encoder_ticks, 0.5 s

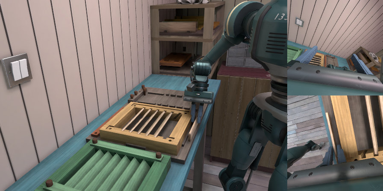R joints 23 34 -54 128 37 -91 13, 328 -76 59, 19 26 -95, 81 -59 0, 15. L joints 82 44 -8 143 -89 84 67, 284 101 574, 59 -78 -18, -71 -62 35, 110. Torso joints 486. Base. Camera 713 720 529, -19 -90 -38, -97 22 -4
2313,2437,1437,3509,2468,1010,2193,15,2982,2543,1955,3674,1038,3006,2807,110,486,0,0,2048

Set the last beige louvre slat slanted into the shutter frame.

2312,2436,1437,3509,2468,1010,2193,0,2982,2543,1955,3674,1038,3006,2807,110,486,0,0,2048
